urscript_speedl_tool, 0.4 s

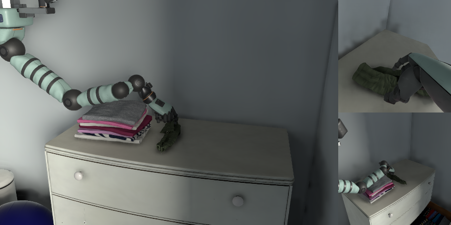R -9 544 1465, 11 95 30, 93 1 -36, 44, tips 15 6 125, 24 86 126, 5 44 74, -11 40 66, -27 37 59. Base. Camera 1447, 0 32 95, 100 -1 0

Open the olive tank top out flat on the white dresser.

speedl(in_tool([0.002, 0.005, 0.010, -0.02, 0.09, -0.02]), a=5)
rq_move(140)
set_thumb([0.000, 0.000, 0.000])
set_index([0.000, 0.000, 0.000])
set_middle([0.000, 0.000, 0.000])
set_ring([0.000, 0.000, 0.000])
set_little([0.000, 0.000, 0.000])
set_base([0.000, 0.000, 0.000])
